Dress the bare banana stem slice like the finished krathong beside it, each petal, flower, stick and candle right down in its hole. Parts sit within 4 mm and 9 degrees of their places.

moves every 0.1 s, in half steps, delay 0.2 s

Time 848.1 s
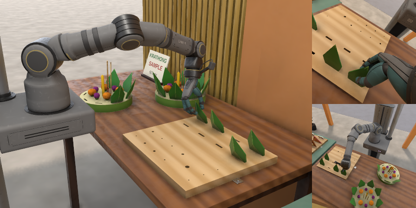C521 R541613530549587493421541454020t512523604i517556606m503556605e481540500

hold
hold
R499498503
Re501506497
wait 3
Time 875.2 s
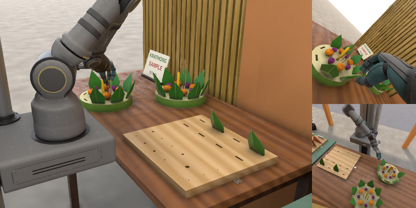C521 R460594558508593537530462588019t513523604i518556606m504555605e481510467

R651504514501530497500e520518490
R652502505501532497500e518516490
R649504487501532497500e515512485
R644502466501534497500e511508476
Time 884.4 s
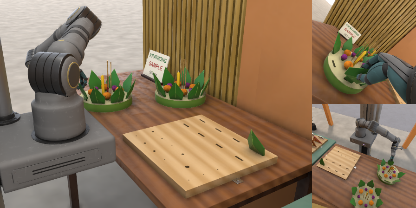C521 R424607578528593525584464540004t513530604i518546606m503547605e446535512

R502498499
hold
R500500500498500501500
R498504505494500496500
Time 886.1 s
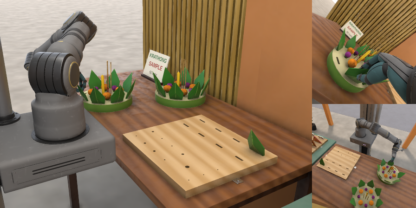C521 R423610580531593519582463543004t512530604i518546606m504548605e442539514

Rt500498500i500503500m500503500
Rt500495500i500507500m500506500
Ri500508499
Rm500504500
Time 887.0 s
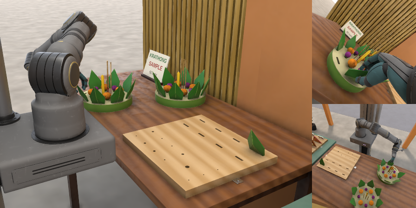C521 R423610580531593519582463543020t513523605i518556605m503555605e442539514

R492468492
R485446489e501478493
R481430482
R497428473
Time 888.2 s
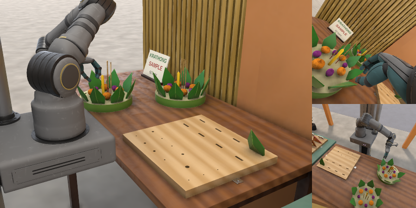C521 R443594565531593520582463543020t513523605i518556605m503555605e459521502

R655502467499500498500e555466420
R655502465e547472420
R653502462e540474420
R653502455501500497500e531476420
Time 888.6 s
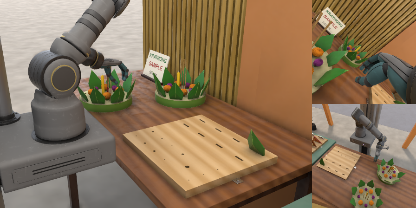C521 R467594560532593519582463544020t513523605i518556605m503555605e472514488

R650502448501498497500e524478423
R644502435e517478421
R639502424e511478422
R631502410e504480422
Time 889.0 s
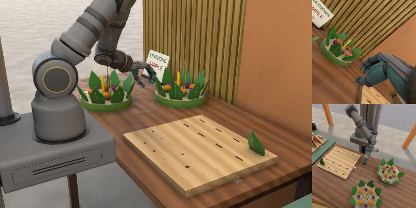C521 R494595553533592519581462544020t513523605i518556605m503555605e478510474

R620502399501500497500e500482422
R611502388e493482421
R601502379e491486421
R594502374500498500500e487490419
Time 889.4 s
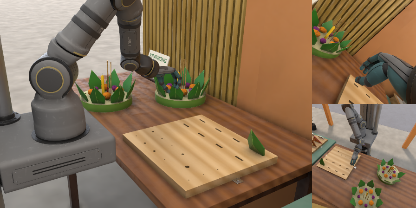C521 R519596536534592520580461545020t513523605i518556605m503555605e479506460

R588502370499498498500e488496416
R585502367e490504413
R584502365
R584502365
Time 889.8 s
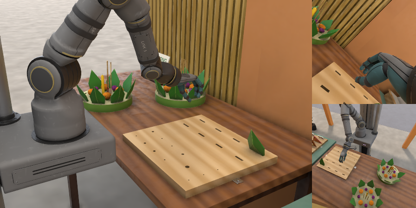C521 R536596514534592520580460545020t513523605i518556605m503555605e477504446

R587504366
R590504369501498497500
R595506375
R596512392
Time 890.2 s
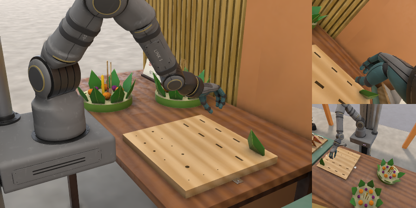C521 R550597490534592520580460546020t513523605i518556605m503555605e475507430

R592522416
R579542450
R561560481
R543566504
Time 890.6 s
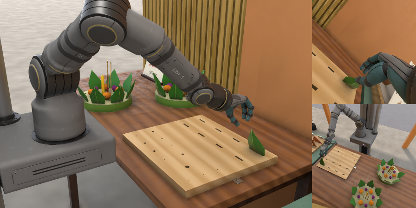C521 R564598473535591521579459546020t513523605i518556605m503555605e477519415

R529562512
R520548511
R512534508
R507518506
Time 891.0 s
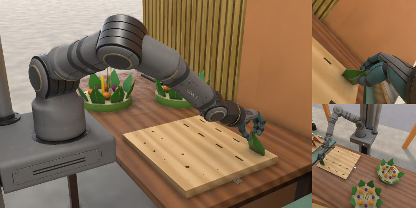C521 R574610471535591521579459546020t513523605i518556605m503555605e485530413

hold
R501500502
hold
hold
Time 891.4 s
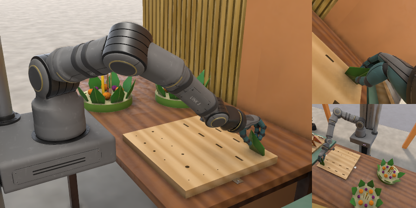C521 R575614472535591521579459546020t513523605i518556605m503555605e487534414

Rt500506499i499497500m500496500
hold
Rt500506500i500497501m500496501
Ri500496500m500495500
Rt500503500i500496500m500495500
Rt500504500i500494500m500494500
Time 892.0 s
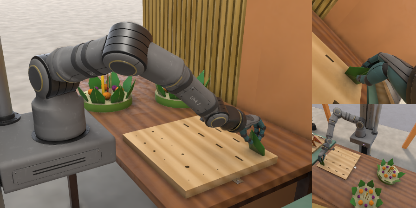C521 R575614472535591521579459546012t513528604i518553605m503552605e487534414

Rt499500500i500495500m500500499
Ri500495500m500500499
Rt500505499i500498499m500497499
Rt501510497i500497498m500495499
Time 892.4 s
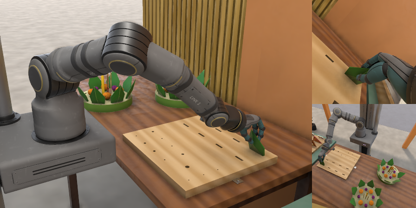C521 R575613472535591521579459546007t513529605i518548606m503549606e487534414

Rt501512497i500496498
Rm501495498
R500494500t501510497i499495498
R500484500
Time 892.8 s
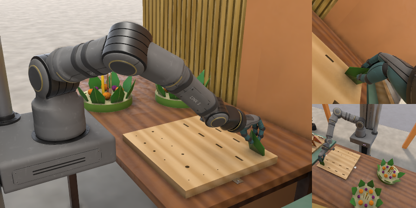C521 R575614472535591521579459546005t513530605i518548605m503548606e487534414

R500470500
R501460502
R501456502
R500460500
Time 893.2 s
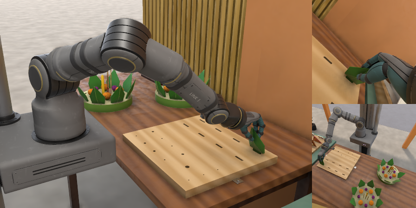C521 R575611472535591521579459546004t513531605i517548605m504548606e487532414

R500470500
R502482499
hold
hold
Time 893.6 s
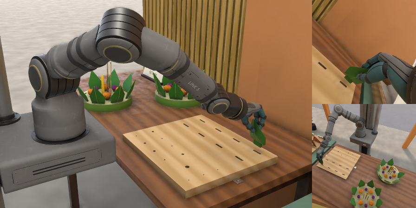C521 R575604472535591521579459546004t513531605i517548605m504547606e484527415

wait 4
R498502501
hold
hold
hold
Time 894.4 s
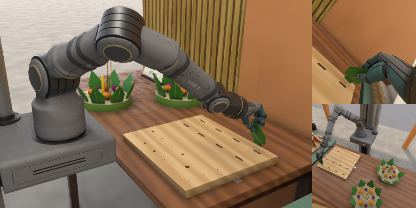C521 R575604472535591521579459546004t513531605i517548605m504547606e484527415

hold
B499505500
B497515500
B494526500
B492537500
B490546500
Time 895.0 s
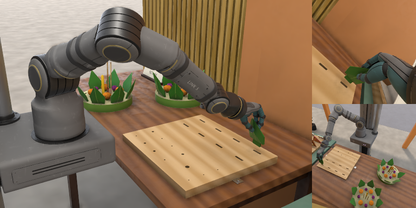C521 R574604473535591521579459546004t513531605i517548605m504547606e483527416

B488555500
B487561500
B486566500
B485570500
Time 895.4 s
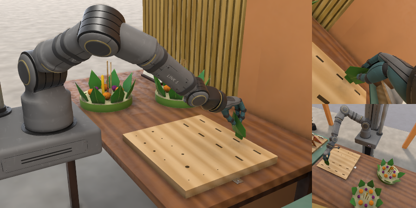C521 R562604487535591521579459546004t513531605i517548605m504547606e471527429

Ri500496499m500494497 B484572500
B484572500
B485569499
B486565499
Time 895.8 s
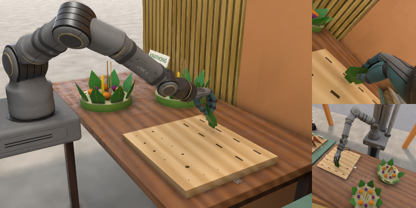C521 R542604508535591521579459546004t513531605i517548605m504547605e452527450

B487560500
Rt499506498i500496499m500497499 B488554500
B490545500
B492535500
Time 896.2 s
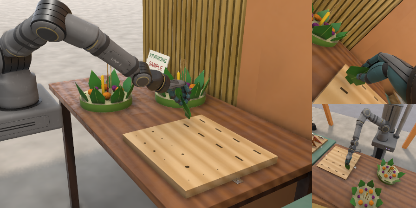C521 R526604525535591521579459546004t514531605i518549605m504546605e433527470

B495525500
B497514500
hold
hold
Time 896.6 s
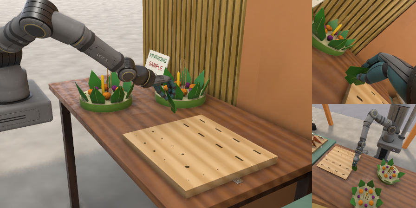C521 R513604539535591521579459546004t513530605i518548606m503546605e423527482

hold
hold
hold
R499478503
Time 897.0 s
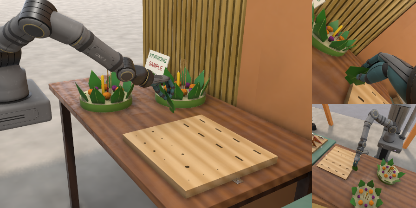C521 R513604540535591521579459546004t513530605i518548606m503546605e422527482

R495456509
R482428525500504500500
R468414548501508502500
R452410581501512502500
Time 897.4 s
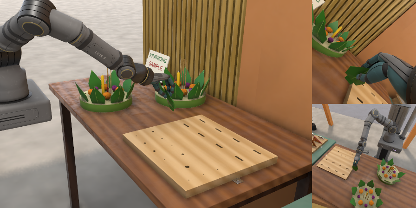C521 R512601540535591521579459546004t513530605i518548606m503546605e421525483

R439418608502516504500
R432436626503520503500
R428446634503522503500
R426454638503524501500e434452632
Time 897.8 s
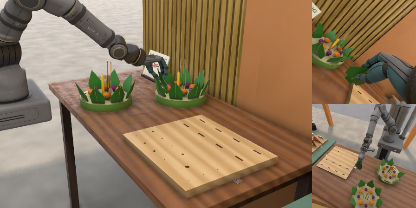C521 R505586552535592519582460541004t513530605i518548606m503546605e414508498

R424454638503524501500e439470604
R414458636503526503500
R404460627504526505500
R389460614504526505500
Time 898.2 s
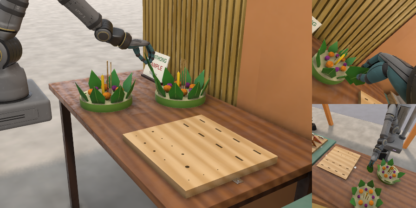C521 R494578573537591516586460530004t513530605i518548606m503546605e403497522

R375462596504526505500t498507497
R362462573504526505500t498508497i500495498
R351464554504526505500t499509497m500496498
R345472535503526503500
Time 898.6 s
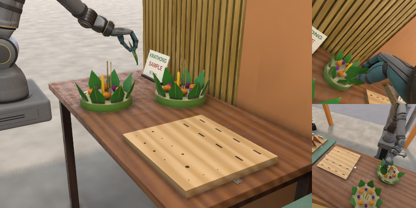C521 R475570596538592512591460514004t513530605i518548606m503546605e395495530

R343488523505524502500
R348520510505524502500
R357552500505524502500
R377588487503524503500
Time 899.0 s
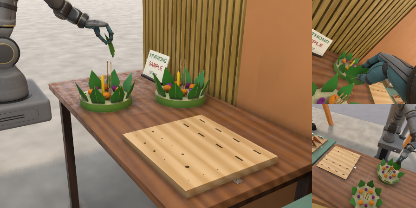C521 R448565604539592509592461498004t513530604i518548605m503546605e387494532

R400614479503522501500
R430626477503518501500
R455622480503512501500e553554584
R474604485t500506498i500498499m500497498
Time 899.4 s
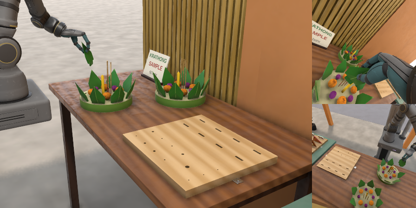C521 R425577603539592506591462485004t513530604i518548605m503546605e389496540

R487582490
R496558495
R501540497m501497499
R502522499
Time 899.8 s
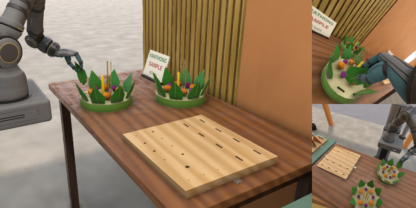C521 R419595600539592505590462479004t513530604i518548605m503546605e397505553

hold
R502500499
hold
hold
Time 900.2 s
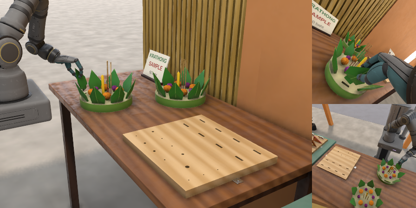C521 R418602600539592505591463479004t513530604i518548605m504547605e399508557

hold
hold
R503498497500502500500
hold
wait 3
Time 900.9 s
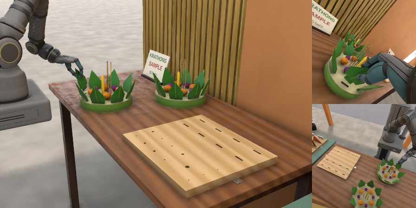C521 R418602600539592505590463479004t513530604i518548605m504547605e399508556

R500510500494490500500
R500522500488484498500
R500526500488484498500
R500522500
R501514497
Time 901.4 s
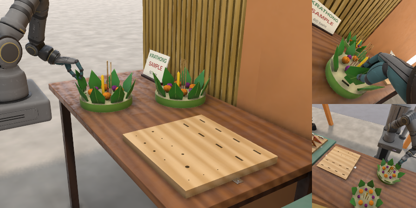C521 R418604600539592503591462486004t513530604i518548605m504547605e399509557

R500510496
R501508497494500502500
R502508504490500502500
R502504506490500502500
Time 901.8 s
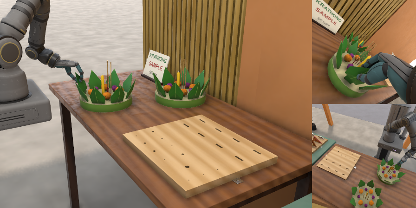C521 R418607600539592502591461488004t513530604i518548605m504547605e400511559

Rt501506498
hold
R502500499
hold
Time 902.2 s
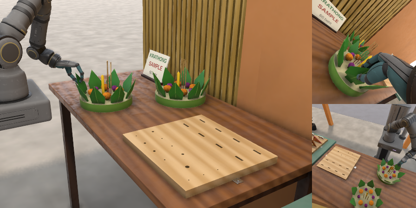C521 R418608600539592498592461490004t513530604i518548605m504547605e400512560

R502500499498500501500
R502506506492502501500
R504512509486502502500
R504516509
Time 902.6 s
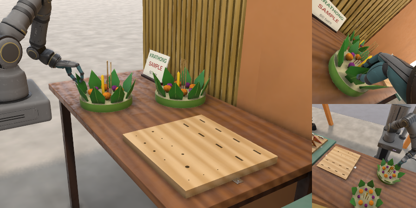C521 R418608600538592497592462490004t514530604i518548605m504546605e400512560

R503514503
R502508499
hold
hold
